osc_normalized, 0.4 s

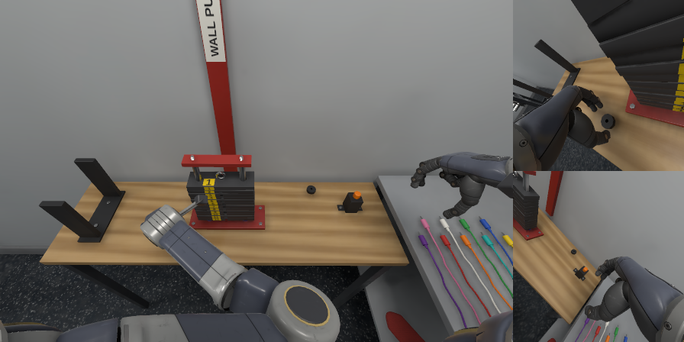R 375 -366 1052, 0 1 -100, 96 26 1, 63, tips 15 7 124, 24 86 125, 7 86 125, -10 40 66, -21 39 60. L 418 254 810, 0 0 -100, -71 -70 0, 47, tips 14 -16 124, 23 -77 126, 6 -77 125, -10 -40 66, -21 -39 60. Base. Head 0 48. Camera 111 -2 1421, 67 0 -74, 0 -100 0

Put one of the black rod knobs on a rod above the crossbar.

[0.000, 0.000, 0.000, 0.000, 0.000, 0.000, -0.32, 0.000, 0.000, 0.000, 0.000, 0.000, 0.000, 0.000, 0.000, 0.000, 0.000, 0.000, 0.000, 0.000, 0.000, 0.000, -0.003, 0.002, -0.150, 0.000, 0.000, 0.000, 0.02, 0.000, 0.000, 0.000, 0.000, 0.000, 0.000, 0.000, 0.000, 0.000, 0.000, 0.000, 0.000, 0.000, 0.000, 0.000, 0.000, 0.000, 0.000, 0.000, 0.000]
